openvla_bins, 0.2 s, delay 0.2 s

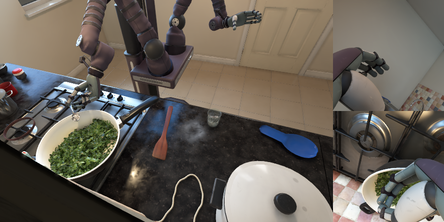R -391 -30 706, -57 65 -50, 12 67 73, 0, tips 16 36 139, 24 47 140, 8 47 140, -9 36 58, -23 36 52. L 435 -485 950, 9 67 -74, -87 41 27, 114, tips 15 24 137, 21 -109 141, 4 -109 141, -13 -110 136, -28 -111 118. Camera 1587, -7 -67 -74

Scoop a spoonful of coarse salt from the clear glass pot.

130 130 124 148 116 137 0 128 128 128 128 128 128 128 128 128 128 128 128 128 128 128 128 128 128 128 128 128 255 128 128 128 128 128 128 128 128 128 128 128 128 128 128 128
